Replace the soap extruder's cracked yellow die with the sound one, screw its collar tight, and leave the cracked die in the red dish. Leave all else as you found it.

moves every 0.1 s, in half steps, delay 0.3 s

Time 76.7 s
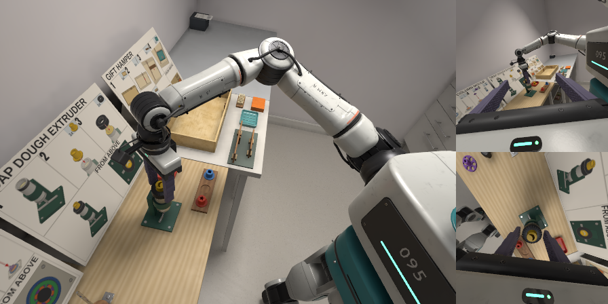C547 R472649345500600500416500555063e534570387 L538595252460507591591510540128e620631160

R500500500500390500500
R500500500500390500500
R500500500500390500500e501492496
R500500500500390500500
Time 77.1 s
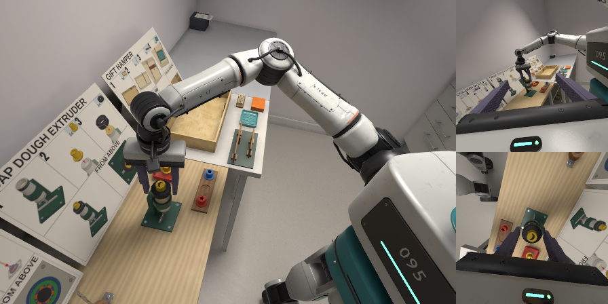C547 R472648345500600500403500475063e534570387 L538595252460507591591510540128e620631160

R500498500500390500500
R500500500500390500500e500498500
R500500500500394502500
R500500500500414502500
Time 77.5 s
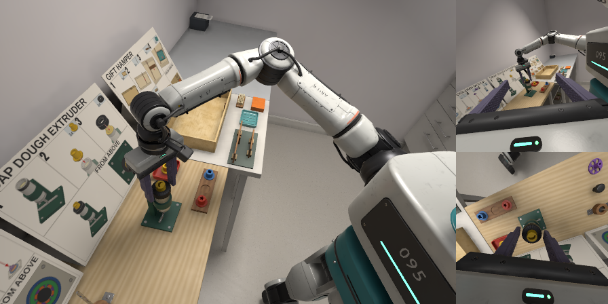C547 R472648345500600500453500412063e534570387 L538595252460507591591510540128e620631160

R500500500500438500500
R500500500502468500500
R500500500502490500500
hold
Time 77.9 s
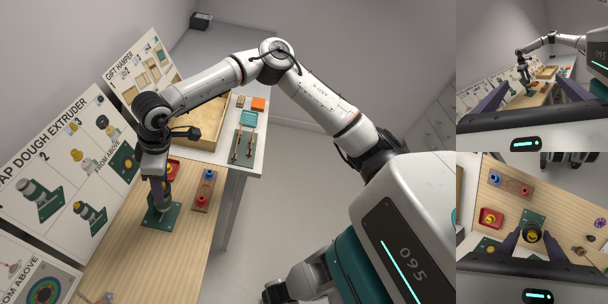C547 R472648345500600500515500401063e534570388 L538595252460507591591510540128e620631160

R500502500500500500460
R500502500500500500460
R500500500500500500460
R500500500500502500460
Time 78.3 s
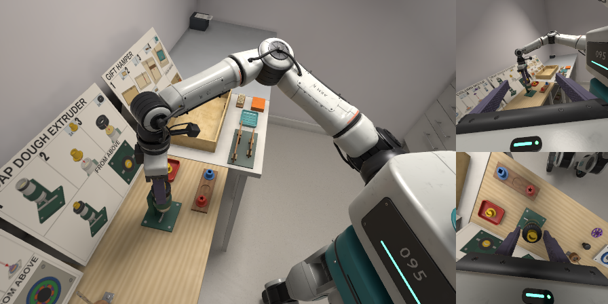C547 R472648345500600500520500402063e534570387 L538595252460507591591510540128e620631160

R500500500500502500490
R500500500500500500490
R500500500500506500490
R500500500500542500500
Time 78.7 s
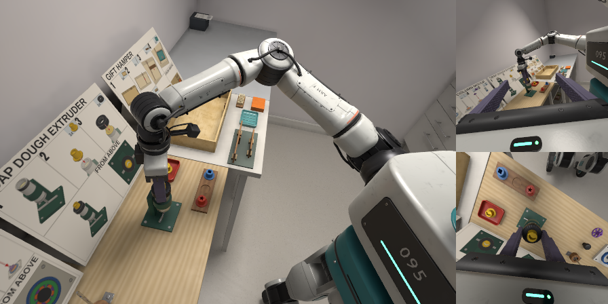C547 R472649345500600500520500402050e534570387 L538595252460507591591510540128e620631160

R500500500500580500500
R500500500498598500500e501492496
R500500500498602500500
R500500500498602500500
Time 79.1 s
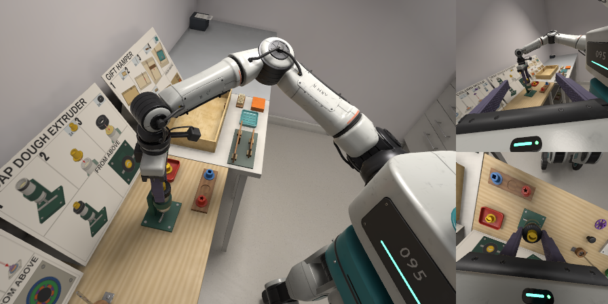C547 R472649345500600501489501401050e534569387 L538595252460507591591510540128e620631160

R500500500498602500500
R500500498498602500500e501490496
R500500498498602500500
R500500498498602500500
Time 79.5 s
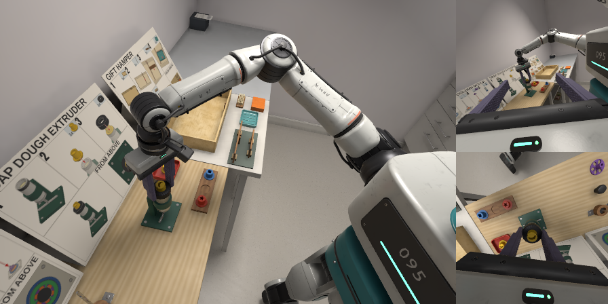C547 R472649345500600501423501436050e534566385 L538595252460507591591510540128e620631160

R500500498500602500500
R500500498500602500500e503488493
R500500498500602500500
R500500498500602500500
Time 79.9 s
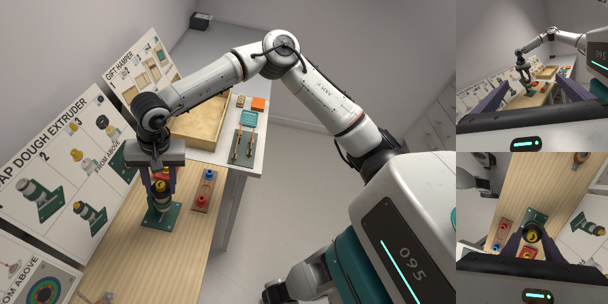C547 R472649345500600500400500507050e535563383 L538595252460507591591510540128e620631160

R500500498500602500500e501494496
R500500498500602500500e502500502
R500500498500600500500
R500500498500600500500e500502502
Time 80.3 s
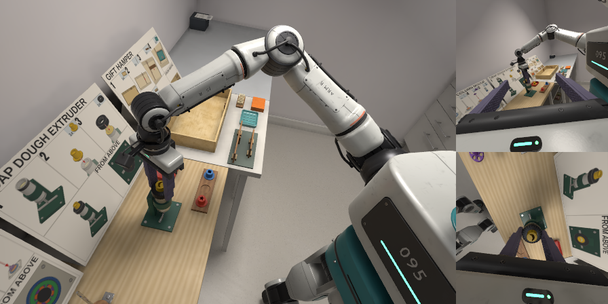C547 R472649345500600500433500575050e535561381 L538595252460507591591510540128e620631160

R500500498500602500500
R500500500500602500500e500502502
R500500498500602500500
R500500500500602500500e500502502
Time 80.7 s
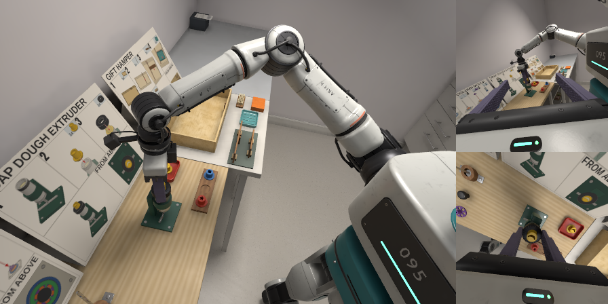C547 R472649345500600500503500600050e535560381 L538595252460507591591510540128e620631160

R500500500500602500500e499504504
R500500500500602500500e499504504
R500500500500600500500e500502502
R500500500500592500500
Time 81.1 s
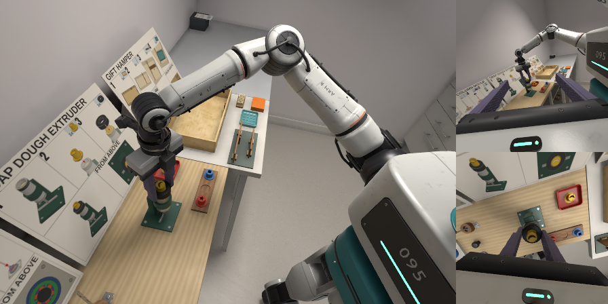C547 R472649345500600500572500570050e535560381 L538595252460507591591510540128e620631160

R500500500500584500500e500502502
R500500500498574500500
R500500500498558500500
R500500500500534500500
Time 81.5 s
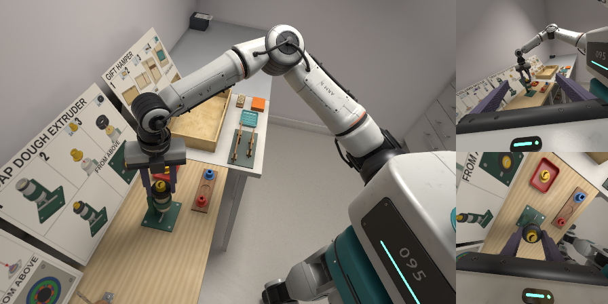C547 R472649345500600501600500509051e535560381 L538595252460507591591510540128e620631160

hold
hold
R500500500500504500530
hold
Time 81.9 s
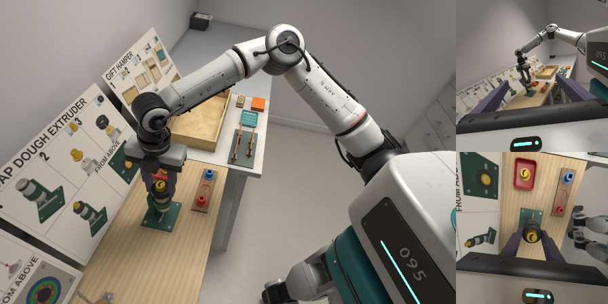C547 R472649345500600500599500483050e535560381 L538595252460507591591510540128e620631160

hold
hold
hold
hold
R500496500
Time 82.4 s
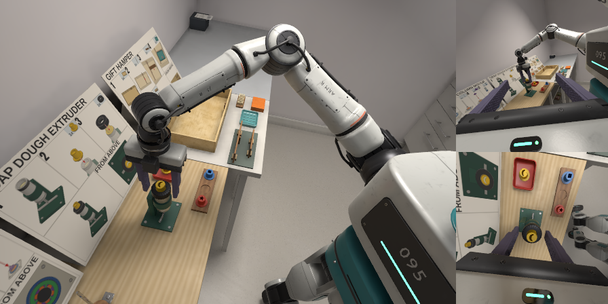C547 R472649345500600500598500482080e535560381 L538595252460507591591510540128e620631160

R500480500500498502500
R500462500501496506500e514488510
R504460501504490513500e525488528
R511466502506482523500e536490544
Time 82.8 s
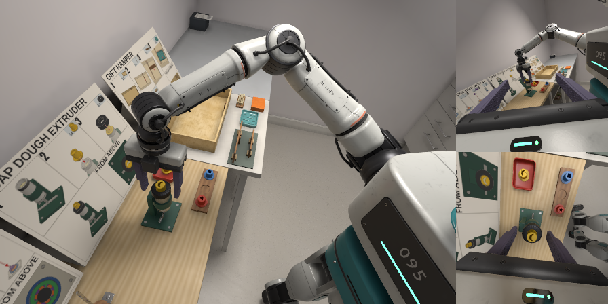C547 R472647345499600500598501482080e536559381 L538595252460507591591510540128e620631160

R514470502507478527500e545486547
R518472501507476527500
R520474501507476527500
R523476502507478527500
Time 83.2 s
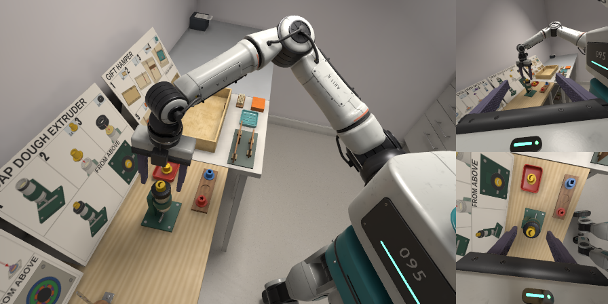C547 R474639345484599503598516494080e543556389 L538595252460507591591510540128e620632160

R525476502507478527500
R524478500507478527500
R524478498505478528500
R524480500504478526500
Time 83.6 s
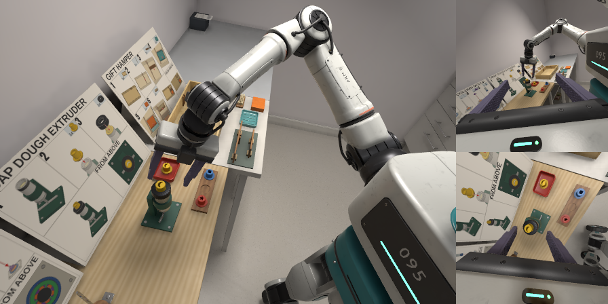C547 R479634346463593503592537512080e554554398 L538595252460507591591510540128e620631160

R520484501505482519500
R514488500504488513500
R506494499503494508500
R502500500
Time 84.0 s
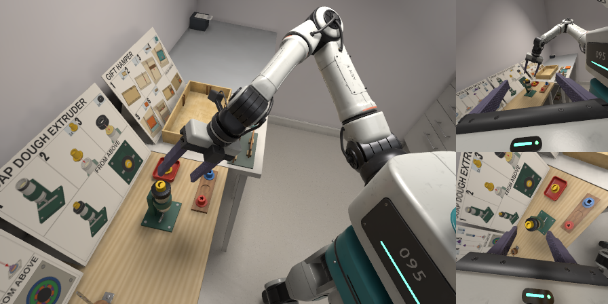C547 R484629346445584499580553528080e563557406 L538595252460507591591510540128e620631160

hold
hold
R500500500
hold
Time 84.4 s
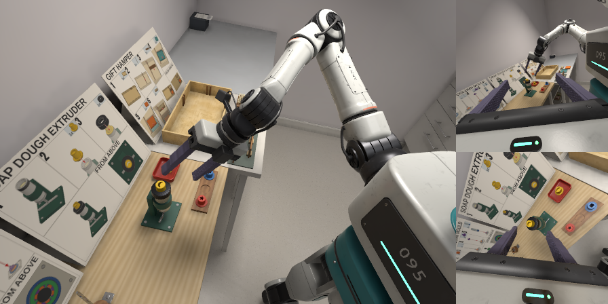C547 R485629345442582499578555531080e565558408 L538595252460507591591510540128e620631160

hold
hold
hold
hold
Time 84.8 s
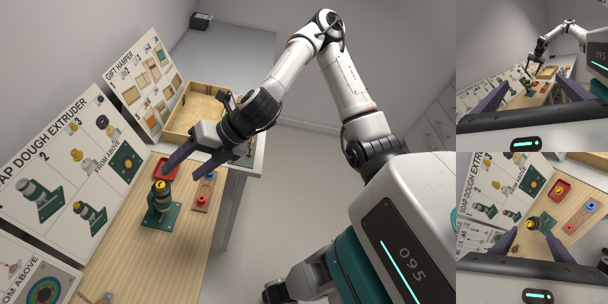C547 R485629345443582499578555531080e565558407 L538595252460507591591510540128e620631160

hold
hold
hold
hold
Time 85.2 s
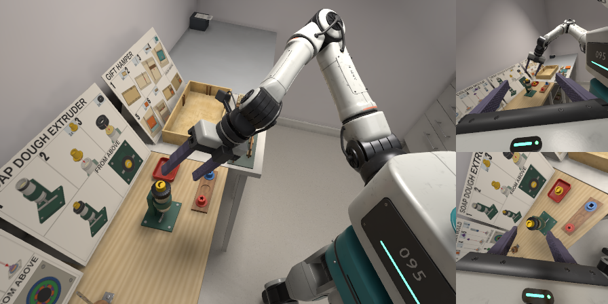C547 R485629345443582499578555531080e565558407 L538595252460507591591510540128e620631160

done
